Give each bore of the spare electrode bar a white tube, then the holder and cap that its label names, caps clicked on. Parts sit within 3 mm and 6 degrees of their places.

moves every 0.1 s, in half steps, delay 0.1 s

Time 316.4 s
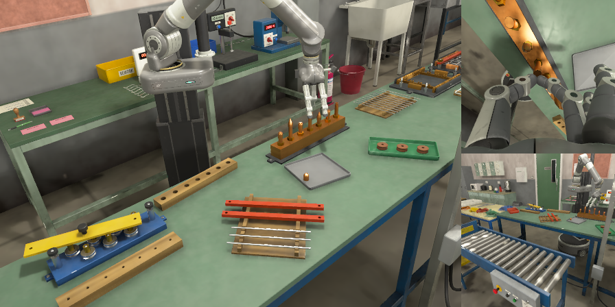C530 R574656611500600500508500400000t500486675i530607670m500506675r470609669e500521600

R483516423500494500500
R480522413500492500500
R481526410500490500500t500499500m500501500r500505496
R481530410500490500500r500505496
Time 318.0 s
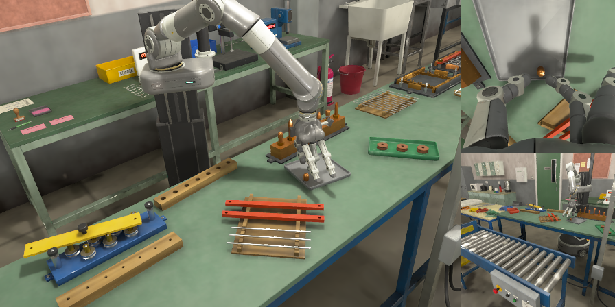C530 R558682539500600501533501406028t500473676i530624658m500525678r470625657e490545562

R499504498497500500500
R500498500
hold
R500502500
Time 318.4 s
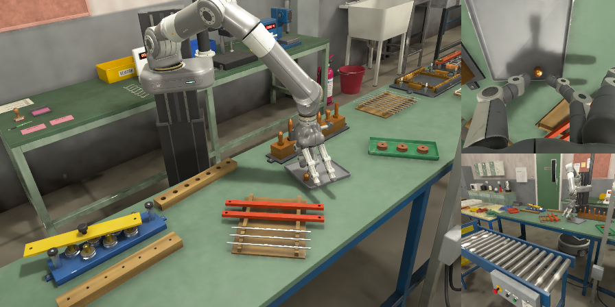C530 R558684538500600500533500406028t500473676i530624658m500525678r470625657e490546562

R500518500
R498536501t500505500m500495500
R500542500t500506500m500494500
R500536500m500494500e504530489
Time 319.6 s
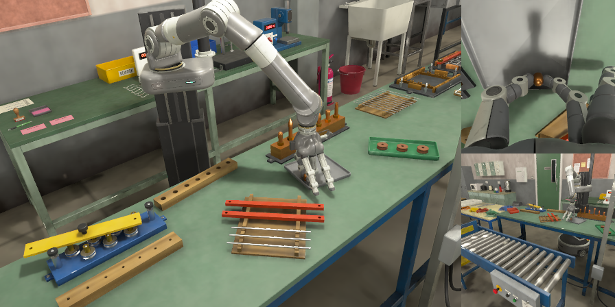C530 R558693538500600500533500406013t500481675i530617664m500517678r470618663e492553560

R501474504i500492505r500492505
R508470521i500493504r500492505
R519472543i500496502r500492505
R534468567i500494503r500492505
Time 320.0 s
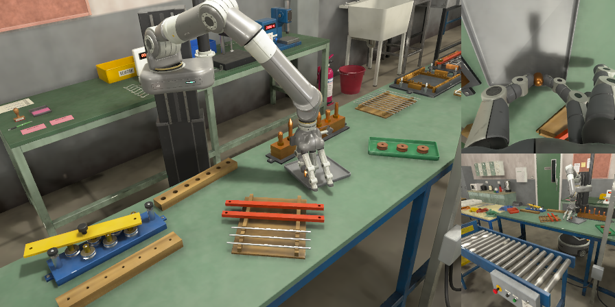C530 R558688540500600500533500406013t500481675i530606671m500517678r470607670e492549562

R541466582i500493504r500492504
R544464590
R545464591i500495502r500496502
R545466591r500496501
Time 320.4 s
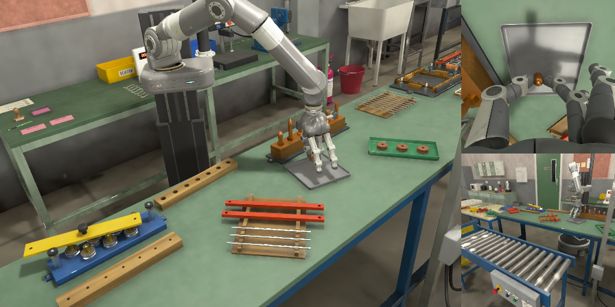C530 R567681557500600500533500406013t500481675i530600674m500517678r470598675e497543571

R542468591497500500500
R545466591i500497501
R545466591
R545466591e522494546
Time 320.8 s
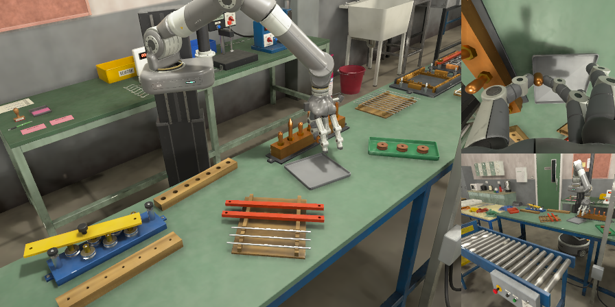C530 R577673577500600498533498406013t500481675i530596675m500517678r470594676e503538583

R545468591500498500500e522496546
R545468591e522498551
R546470593499500498500e524500552
R545470591e523504555
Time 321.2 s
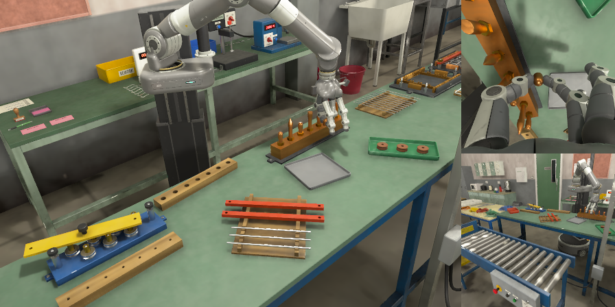C530 R588666598500600498534498406013t500481675i530594676m500517678r470594676e509537594

R545470591e523508555
R545470594499500498500e523512555
R545472591
R543474588
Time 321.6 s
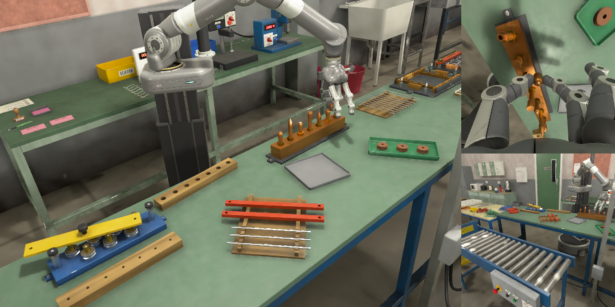C530 R598659618501600497533497406013t500481675i530594676m500517678r470594676e514539607

R538478579
R530488560
R519496539
R509500518500500500500
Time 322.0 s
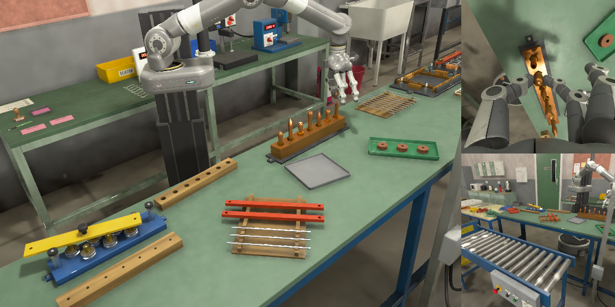C530 R607655636501600496533496406013t500481675i530594676m500517678r470594676e519544618

hold
hold
hold
R499512498
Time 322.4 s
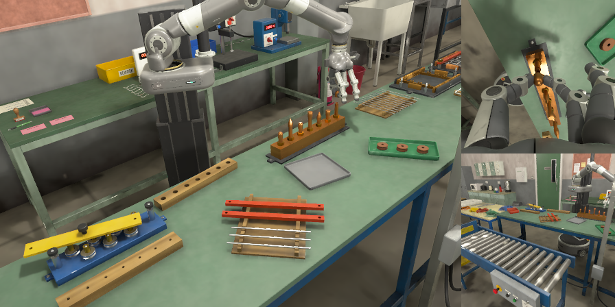C530 R608655638501600496533496406013t500481675i530594676m500517678r470594676e519545620

R499526498
R500530500
R500526500
R500520500
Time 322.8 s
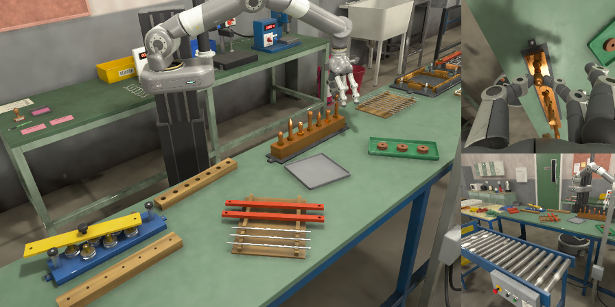C530 R608659638501600496533496406013t500481675i530594676m500517678r470594676e520548620

R499518498
hold
R497510500
hold
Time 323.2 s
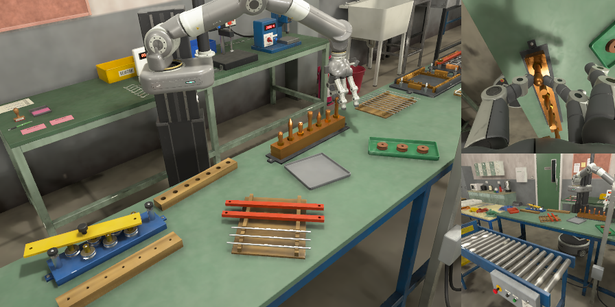C530 R608662638501600496533496406013t500481675i530594676m500517678r470594676e521549620

hold
R497498500
R497488500
hold
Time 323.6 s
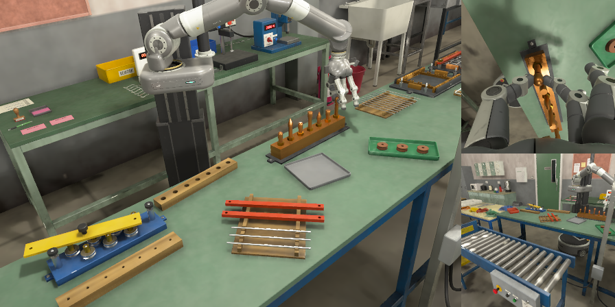C530 R608662638501600496533496406013t500481675i530594676m500517678r470594676e521549620

R499494498
hold
R500502500
R500510500
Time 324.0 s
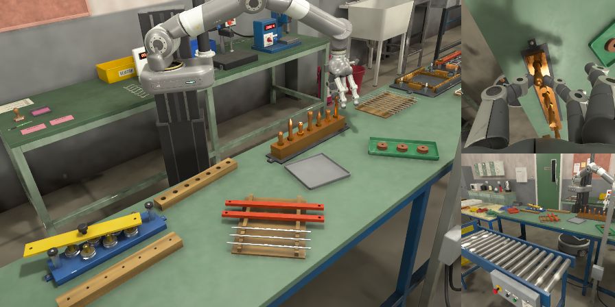C530 R608661638501600496533496406013t500481675i530594676m500517678r470594676e521548620

R500516500
R500512500
hold
hold
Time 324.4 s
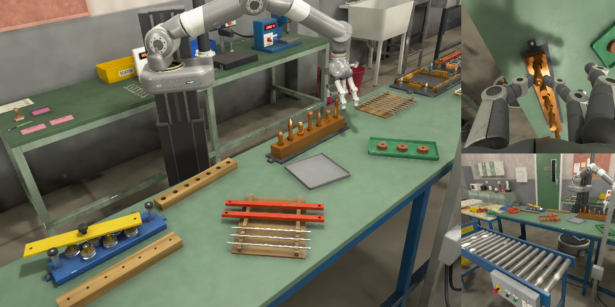C530 R608664638501600496533496406013t500481675i530594676m500517678r470594676e521550620

R497498500
hold
Rt500512495m500478491
Rt500499500m500499500
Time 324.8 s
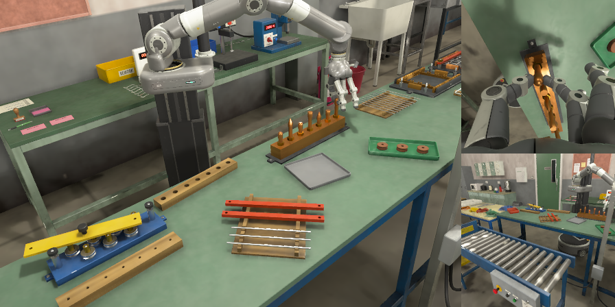C530 R608664638501600496533496406013t500481675i530594676m500517678r470594676e521550620

Rt500499500m500501500
Rt500498500m500502500
Rt500497499m500503499
Rt500497500i500502499m500503500r500502499
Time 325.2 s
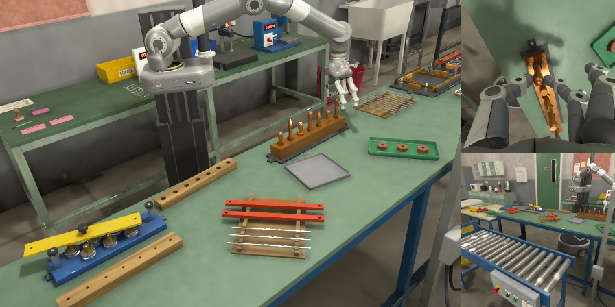C530 R608663638501600496533496406018t500479675i530594676m500520679r470594676e521550620

Rt500497500i500504498m500503500r500504498
Ri500515492m500502500r500514493
Ri500517491r500522488
Ri500516490r500520488
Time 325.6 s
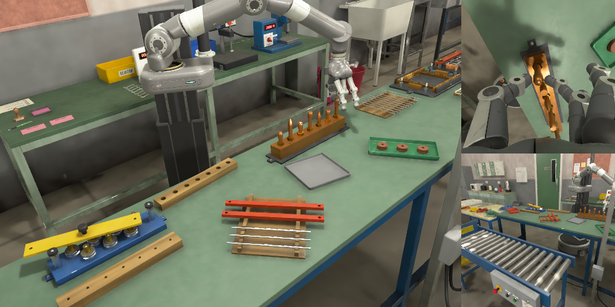C530 R608663638501600496533496406024t500476675i530600674m500523678r470599673e521550620

R500498500501500502500i500514490r500514490
R500494500507500502500t500499501i500512491r500509493
R499484498i500509493r500506495
R499470498503500500500
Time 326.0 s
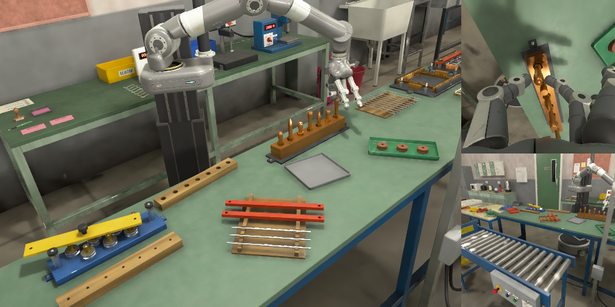C530 R608663638500600497533497406025t500475675i530617663m500523678r470619661e521550619

R500464503t500505500i500502498m500495500r500501499
R500472500
R500482497t500506500m500495500
Rt500505500m500495500
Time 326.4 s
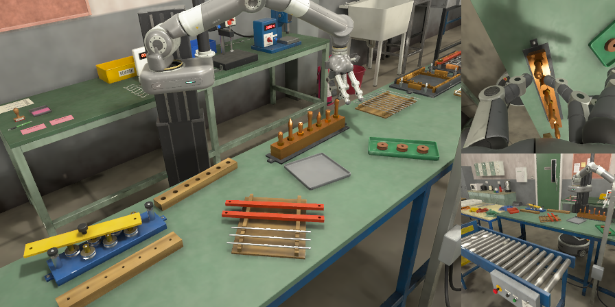C530 R608657638500600500533500406021t500476676i530624657m500521678r470622660e520547619

R500500500t500505500m500495500
R500504500t500505500m500495500
R500504500t500505500m500495500
R500502500t500505500m500495500
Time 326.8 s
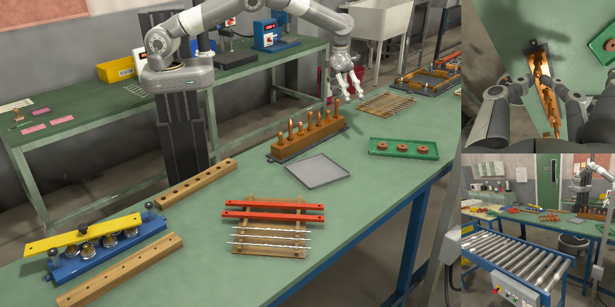C530 R608656637500600500533500406008t500483676i530624657m500515678r470623659e520547619

R498506501t500505500m500494500
R498512501t500505500m500495500
R500518500t500506498i500498502m500490496r500501499
R500520500t500515493i500494505m500477488r500498502
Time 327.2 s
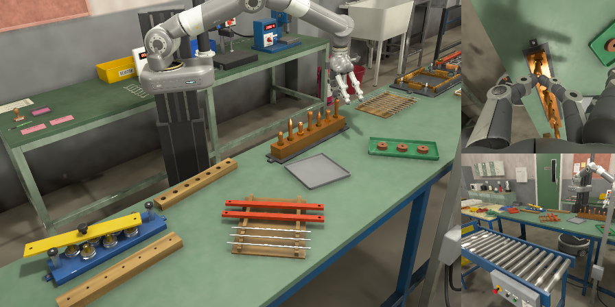C530 R608658638500600500533500406000t500488676i530624657m500509679r470623659e520547619

R498524501t500511495i500493506m500482492r500493506
R497530502t500507497i500492506m500489495
R497532502t500504498i500492506m500492497r500498502
R497532502i500496503r500501499
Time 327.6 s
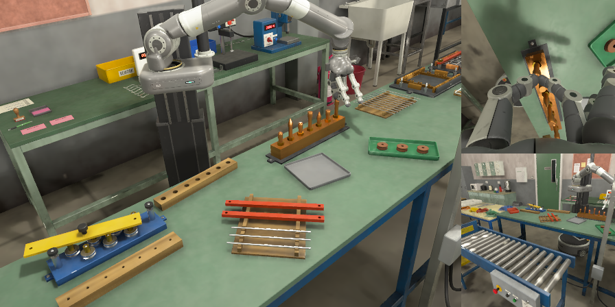C530 R608659637501600499533499406000t500489676i530618663m500508678r470617663e521548619

Ri500500501r500503498
Rt500505499i500502498
hold
R497524502
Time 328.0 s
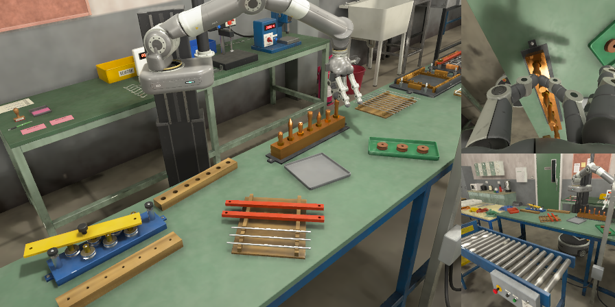C530 R608659637501600499533499406000t500489675i530615665m500509677r470618663e521549619

R498512501
R498502501e500502490
R500490500e498498491
R499482498t500502499i500502499m500494498
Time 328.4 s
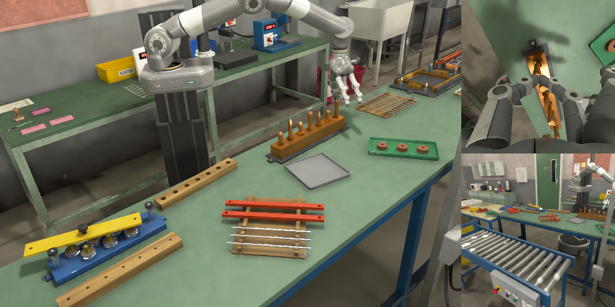C530 R608659637500600499533499406000t500490676i530615664m500509678r470619662e520548618

R499476498t500493500i500505497m500504499r500503498
R498470501t500484500i500507495m500515500r500505496
R500464500t500482500i500507494m500519500r500505496
R500452500t500486500i500504496
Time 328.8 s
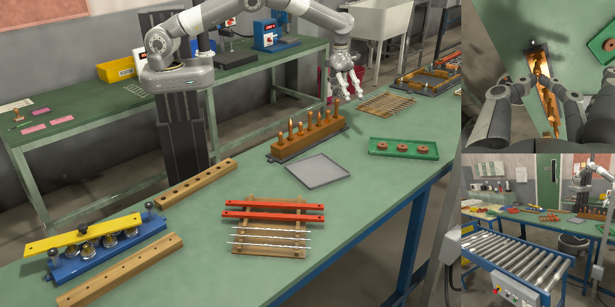C530 R608655637500600500533500406000t500487676i530619661m500510677r470621660e519546618

R497436500t500492500
R498432501
R500448500r500502498
R500470500
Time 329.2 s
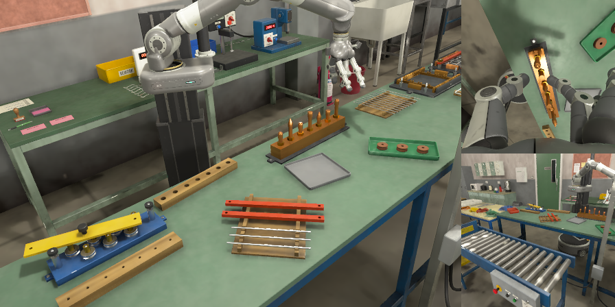C530 R608643637500600500533500406033t500471676i530624657m500527678r470623659e516539618

hold
hold
Rr500503497
hold
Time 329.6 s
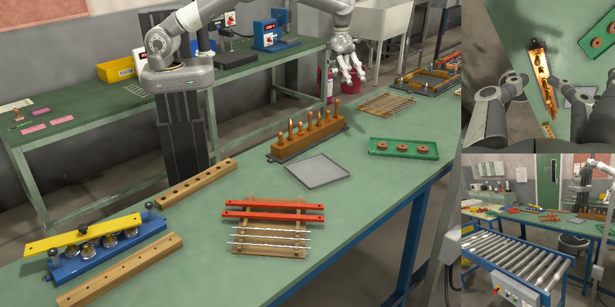C530 R608637637500600500533500406035t500470676i530624657m500528678r470623659e516538619

hold
hold
hold
hold
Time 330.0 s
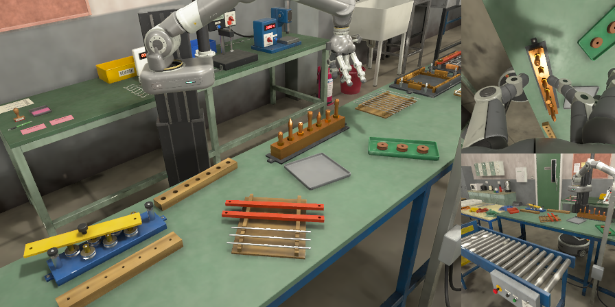C530 R608637637500600500533500406035t500470676i530624657m500528678r470622659e516538619

hold
hold
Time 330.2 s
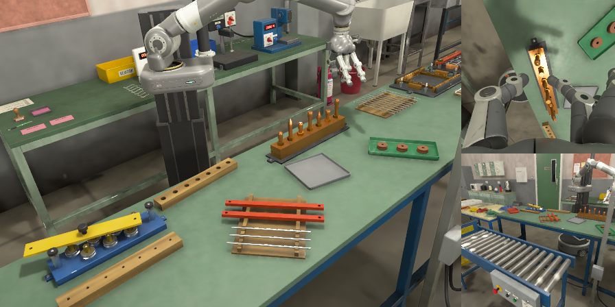C530 R608637637500600500533500406035t500470676i530624657m500528678r470622659e516538619

hold
hold
hold
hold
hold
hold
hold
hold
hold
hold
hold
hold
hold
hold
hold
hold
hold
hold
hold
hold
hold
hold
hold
R500498500
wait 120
done
